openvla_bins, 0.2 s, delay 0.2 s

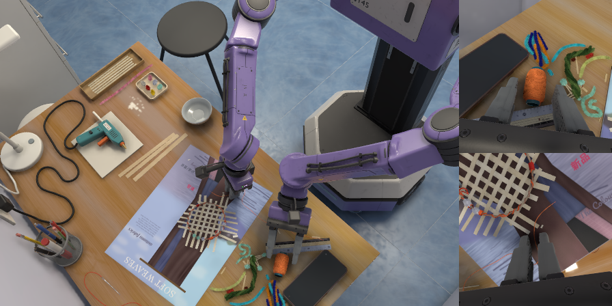R 8 100 1180, -7 55 84, -45 -77 46, 14. L 128 244 1069, -13 96 25, -96 -19 22, 50. Camera 1103, -12 -46 -88

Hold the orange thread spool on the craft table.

128 128 128 128 128 128 37 128 128 129 128 128 128 136
